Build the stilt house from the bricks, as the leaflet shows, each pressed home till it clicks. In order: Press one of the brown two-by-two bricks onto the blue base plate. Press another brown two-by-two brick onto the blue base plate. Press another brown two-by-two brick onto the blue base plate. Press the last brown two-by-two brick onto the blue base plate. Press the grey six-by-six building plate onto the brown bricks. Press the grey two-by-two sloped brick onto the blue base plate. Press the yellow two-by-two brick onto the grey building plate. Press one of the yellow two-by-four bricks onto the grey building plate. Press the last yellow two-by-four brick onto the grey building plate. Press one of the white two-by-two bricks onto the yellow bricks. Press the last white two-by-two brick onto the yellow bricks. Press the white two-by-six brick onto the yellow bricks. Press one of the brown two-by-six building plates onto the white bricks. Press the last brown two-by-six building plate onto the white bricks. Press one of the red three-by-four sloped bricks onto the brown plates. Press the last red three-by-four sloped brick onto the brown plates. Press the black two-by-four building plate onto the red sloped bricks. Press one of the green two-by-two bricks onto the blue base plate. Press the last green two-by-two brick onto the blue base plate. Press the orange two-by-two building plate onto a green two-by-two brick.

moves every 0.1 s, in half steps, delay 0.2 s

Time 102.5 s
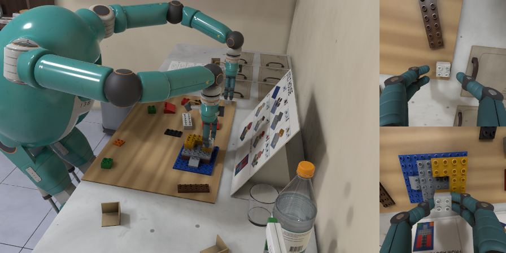C531 R523662500504600502522497597025t500479644i512521645m488521646e464594451 L549667602501600500513500599052t500535645i512467647m488466647e487594641

R498502498t500499500i500499500m500499500 L504542499t500489500i500512500m500512500
R498500498t500498500i500501500m500501500 L502538502t500489500i500512500m500512500
R498498498t500498500i500502500m500502500 L500516502t500490500i500505500m500510500
R498480498t500497500i500503500m500503500 L500504500t500496500i500505500m500505500
R490462504498502500500t500492500i500508500m500508500 Lt500496499i500505499m500503499
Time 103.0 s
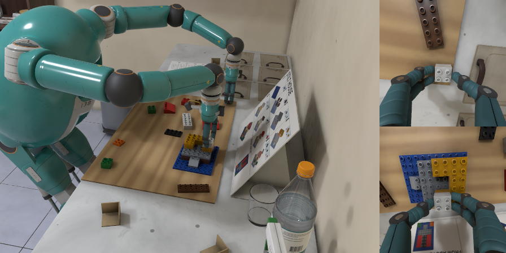C531 R523662500503600502522498597030t500476645i512523646m488523646e464594451 L550673602500600500513500599029t500524645i512478647m488478647e487597640

R457460523498514500500t500490500i500510500m500510500e489468484 Lt500485494i500514495m500512495
R418474542500528500500e488472478 Lt500474488i500521492m500520492
R391488554500542502500t500495500e486478476 Lt500471486i500523490m500523491
R382498558498552502500t500498501e492484487 Lt500471486i500523490
R380502560498556502500e498486498 L500496500
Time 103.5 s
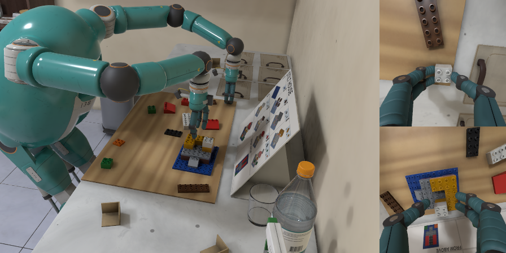C531 R507654508503600501540498592050t500466645i512533646m488533646e462588447 L550673602500600500513500599026t500522644i512480646m488479646e488597640

R380504560501554504500 L498490498t500472487i500524491
R384504560501552504500 L493474485500502500500m500523491
R390506557501550504500 L486462464500508500500
R408512545502538502500 L473462432500524500500
R429522536502524502500e513506528 L460472403500540500500
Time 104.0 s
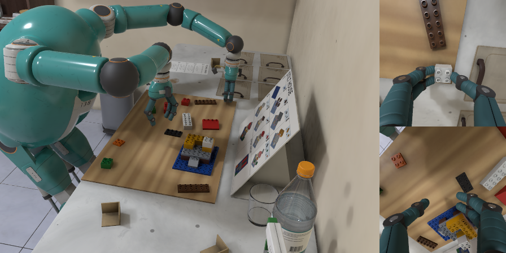C531 R476655523501600499578500563051t500465646i512534646m488534646e463586451 L548668598501600499515500599025t500522644i512480646m488479646e488595640

R459530521500512502500 L453480386500554500500
R485528509 L450480381500562502500
R496518501 L450482379500566502500
L450482381500566502500
L448482381498566502500
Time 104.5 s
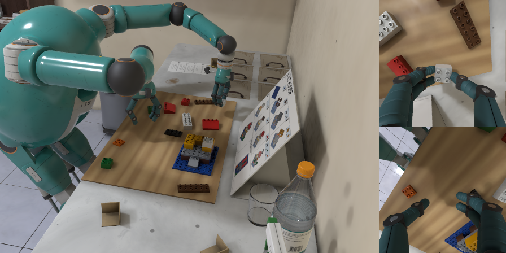C531 R466661528500600500585500553051t500465646i512534646m488534646e465589455 L536662569500600500560500580025t500522644i512480646m488479646e492593629

L450480382498566500500e520492426
L450480381498566500500
L448482379500566500500
L448484381500566502500
L450480381500566500500
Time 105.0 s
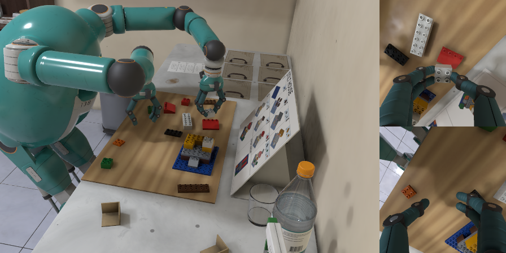C531 R466661528500600500584500553051t500465646i512534646m488534646e465589455 L522657537500600500595500530025t500522644i512480646m488479646e498592608

L451482384498560500500
L452486390498552500500
L461498409500534500500
L470512430500518500500
L483522460
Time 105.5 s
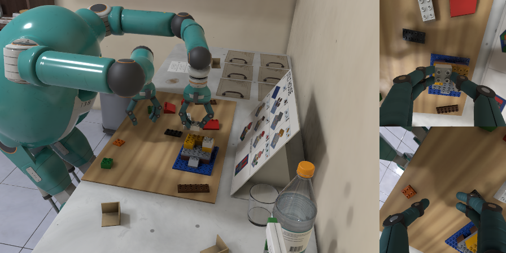C531 R466661528500600500584500554051t500465646i512534646m488534646e465589455 L508654506500600500598500479025t500522644i512480646m488479646e496592582

L494526487
L500518500
hold
hold
hold
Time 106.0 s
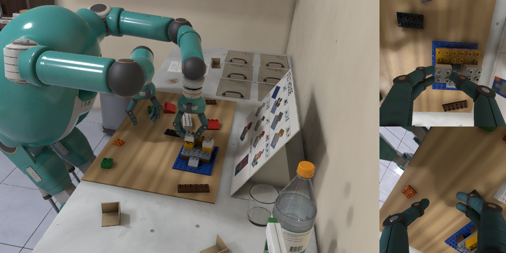C531 R466661528500600500584500554051t500465646i512534646m488534646e465589455 L507658503500600500597500477025t500522644i512480646m488479646e495595576

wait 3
L498502500
L498506500500498500500
L498508500
L500508500
L500506502
L500506502
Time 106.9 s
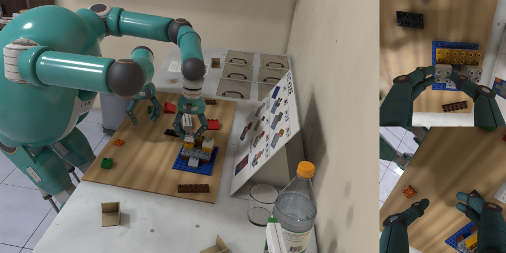C531 R466661528500600500584500554051t500465646i512534646m488534646e465589455 L507659503500600500598500478025t500522644i512480646m488479646e495596577

L498504498
L495502495
L499502494
L506502497
L504502501
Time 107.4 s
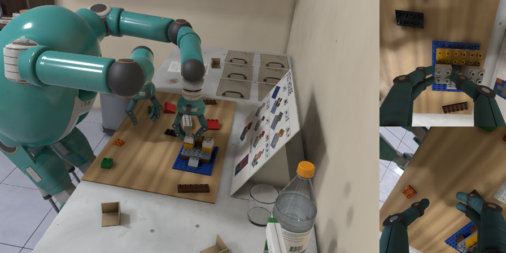C531 R466661528500600500584500554051t500465646i512534646m488534646e465589455 L506660502500600500598500478025t500522644i512480646m488479646e495596576

L499504504
L497510505
L498516502
L498522502
L498526502
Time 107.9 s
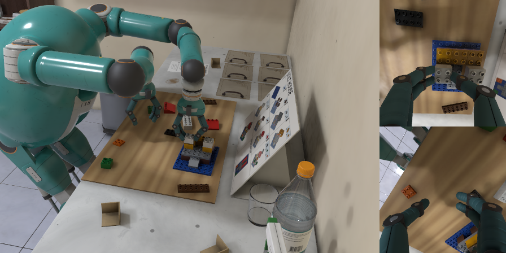C531 R466661528500600500584500554051t500465646i512534646m488534646e465589455 L507660502500600499598500478025t500522644i512480646m488479646e495596576

L498524502
hold
hold
L498512502t500485495i500512497m500512497
L498500502t500501500i500501500m500501500
L500500502t500501500i500499500m500499500
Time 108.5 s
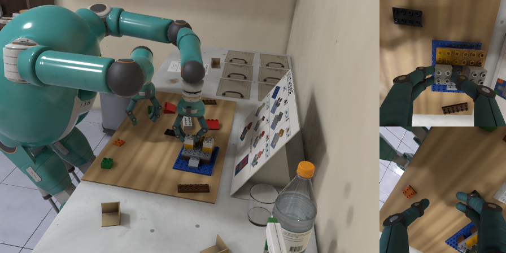C531 R465661528500600500584500554051t500465646i512534646m488534646e465589455 L507661502500600499598500478025t500522644i512480646m488480646e495597576

L500498502t500502500i500497500m500497500
L500482502t500502500i500496500m500496500
L501464508t500506500i500491500m500493500
L506460539500498500500t500507500m500493500
L515472579500496500500t500505500i500495500
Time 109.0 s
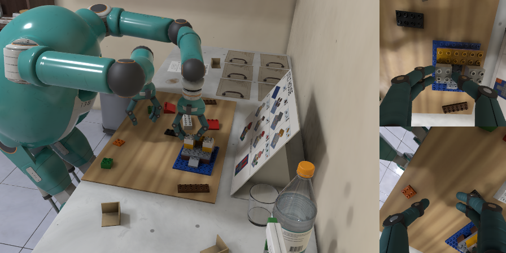C531 R466661528500600500584500554051t500465646i512534646m488534646e465589455 L507657503500600500598500478035t500527645i512475647m488475646e495595577

L522490608500492500500t500502501i500498500
L522504620500488500500
L522510624500486500500e501494617
L522510624500486500500e492494613
L522512624502486502500e483494608
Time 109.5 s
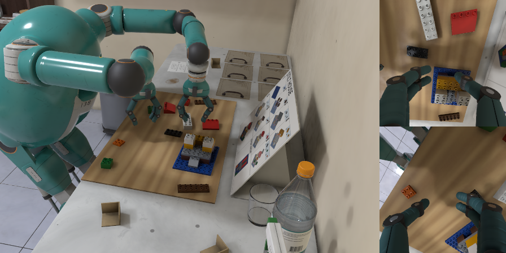C531 R466661528500600500584500554051t500465646i512534646m488534646e465589455 L512654531500600499599499487045t500531646i512470647m488470646e498592604

R502498502500502500500 L522510622502488502500
R511490508 L522512624500488502500
R525482518500506500500 L522512624500486500500
R553486536500518500500 L522510624502486500500
R577498552500528500500 L522510622502488500500
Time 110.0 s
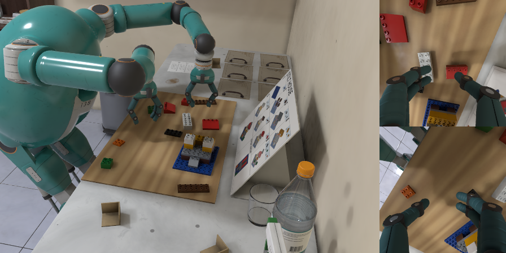C531 R468659530500600500586500552051t500465646i512534646m488534646e466588457 L518657564500600499600500499045t500531646i512470647m488470646e491590633

R594508564500536500500 L521512618500488500500
R600512569500538500500 L520514612500490500500e453484562
R598514567500538500500 L515520593502494500500
R591516562500536498500 L511526567502496500500
R577522550500528498500 L506530536
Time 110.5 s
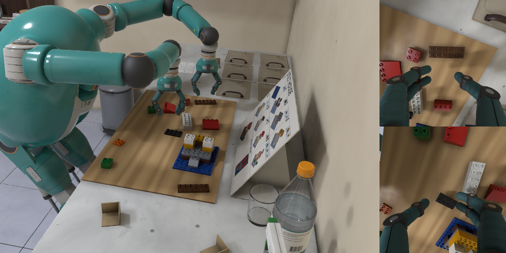C531 R492661547499600500597501523051t500465646i512534646m488534646e471592476 L523661594500600500600500509045t500531646i512470647m488470646e478588652

R557528537502518498500 L504526512
R532530521 L502516500500500500500
R511526508
R502516500
L498500500
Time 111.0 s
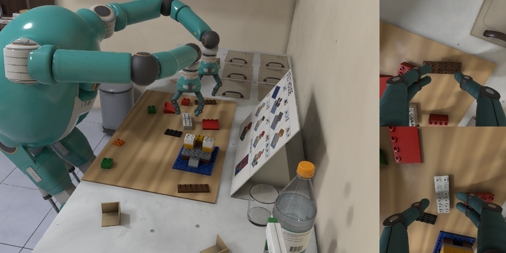C531 R505667555500600500600500508051t500465646i512534646m488534646e471597490 L524666598500600500600500510045t500531646i512470647m488470646e477589654

R500500500500500500500
hold
hold
hold
hold
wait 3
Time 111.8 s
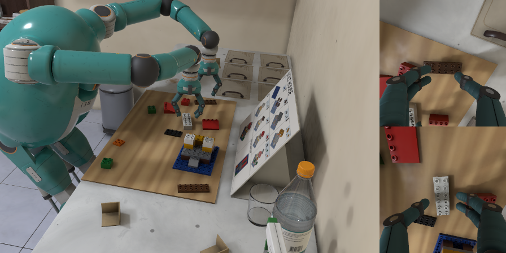C531 R505668555500600500600500508051t500465646i512534646m488534646e471598490 L524666598500600500600500510045t500531646i512470647m488470646e477589654

hold
Lt500502501i500497501m500497501
Lt500513503i500487503m500487503
Lt500528503i500472503m500476503
Lt500534500i500467500m500464500
Lt500530497i500469497m500468497
Lt500517497i500480496
Lt500511498m500490498
Lt500506498i500496499
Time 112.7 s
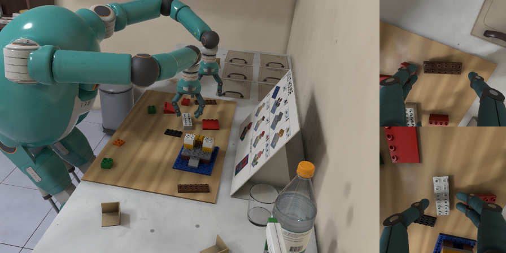C531 R505668555500600500600500508051t500465646i512534646m488534646e471598490 L524666598500600500600500510119t500568647i512433648m488432648e477589654

Lt500503499
hold
R500512500t500509500i500492501m500492500e500498502 Lt500491500i500509500m500509500
R500532500500500498500t500512500i500489501m500488500 Lt500487500i500512500m500512500
R500536500t500512500i500489500m500488500 Lt500488500i500511500m500511500
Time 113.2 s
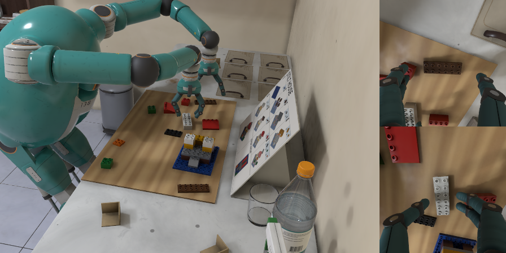C531 R505669555500600500600500508049t500467646i512533646m488533646e471598490 L524666598500600500600500510126t500574646i512428647m488428647e477589654

R500526500t500511500i500488500m500488500 L500498500t500491499i500511499m500510499
R500512500t500505499i500496499m500497500 Lt500493500i500511500m500511500
Rt500515494i500490496m500490496 Lt500494500i500511500m500511500
R500504498498500500500t500526488i500482493m500482493 Lt500494500i500512500m500512500
R500504500t500529485i500478491m500478491 Lt500494500i500512497m500511498
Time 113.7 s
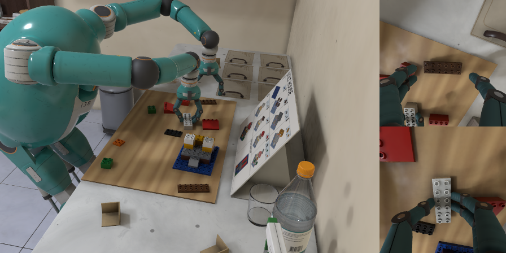C531 R505674555501600500600499508028t500477646i512522647m488522647e471600490 L524666598500600500600500510097t500558646i512445647m488445647e477589654

Lt500493500i500512493m500511494
Rt500529486i500477491m500476491 Lt500492500i500510490m500512488
R500500500t500528486 Lt500491497i500505493m500505493
R500494500 Lt500491494i500503493m500504493
R503480491500496500500 Lt500491491
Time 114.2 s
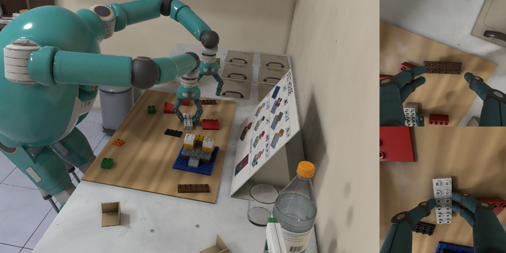C531 R505674555501600499600499508025t500480645i512522646m488522646e471600491 L524666598500600500600500510068t500549646i512463639m488463639e477589654

R506460477500488500500
R511452458502470500500 Lt500496494
R517454441502448500500 Lt500497497i500501500
R519462428500434502500e496474438 Lt500497502i500504500m500504499
R520462424500430502500e494474438 Lt500501501i500500501m500500499
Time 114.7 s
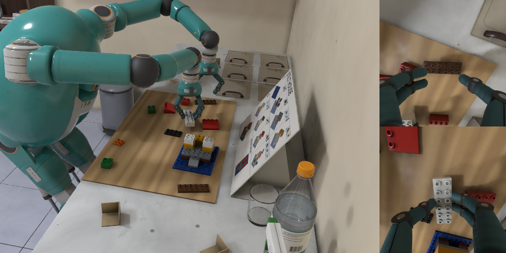C531 R507666549501600500597499524025t500480645i512522646m488522646e471595482 L524666598500600500600500510055t500537635i512465634m488465634e477589654

R522464421500428502500e492478440 Lt500499499i500501500m500501500
R521466420500428502500 Lt500500496i500498500m500498500
R522466421500428500500
R520466424500430500500
R518474426498438500500
